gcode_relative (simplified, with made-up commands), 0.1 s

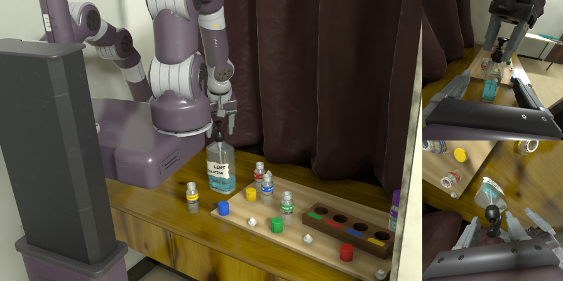R 411 -90 199, 22 18 -96, -64 77 0, 56. L 424 -10 166, -15 -96 -25, -99 15 0, 94. Base. Camera -734 -704 770, 79 44 -42, 46 -88 -6

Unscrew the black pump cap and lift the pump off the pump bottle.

T1 G91 G1 X0.4 Y0.0 Z12.3
